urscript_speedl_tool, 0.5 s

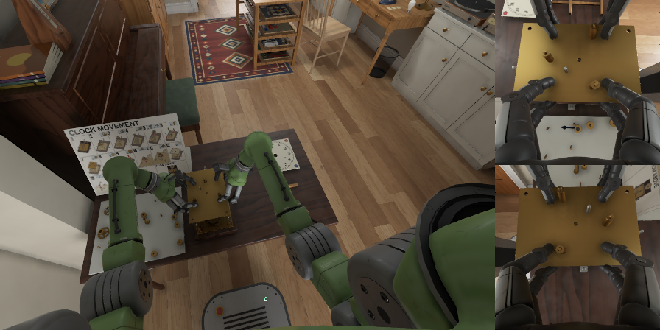R -89 698 374, -48 87 -10, -22 0 98, 70, tips 18 -43 146, 18 44 147, -18 44 147, -18 -42 147. L -205 702 349, 55 83 13, 22 1 -98, 70, tips 18 43 146, 18 -43 146, -18 -43 147, -18 43 147. Base. Camera 862, 0 82 57, 100 0 0

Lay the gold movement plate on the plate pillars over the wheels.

speedl(in_tool([-0.009, 0.002, 0.007, 0.00, 0.02, -0.02]), a=5) # right
rq_move(118) # right
set_thumb([0.000, 0.000, 0.000]) # right
set_index([0.000, -0.002, 0.000]) # right
set_middle([0.000, -0.002, 0.000]) # right
set_ring([0.000, 0.000, 0.000]) # right
speedl(in_tool([-0.001, 0.001, 0.008, 0.01, -0.02, 0.00]), a=5) # left
rq_move(116) # left
set_thumb([0.000, -0.003, 0.002]) # left
set_index([0.000, -0.002, 0.000]) # left
set_middle([0.000, 0.000, 0.000]) # left
set_ring([0.000, 0.000, 0.000]) # left
set_base([0.000, 0.000, 0.000])
